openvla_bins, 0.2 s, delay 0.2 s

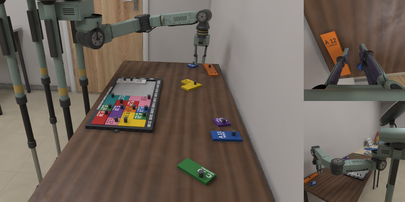R 273 -231 1477, -2 90 43, -97 -12 21, 28. Base. Camera 517, 1 -90 -44

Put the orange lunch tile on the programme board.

146 125 143 128 145 136 59 128 128 128
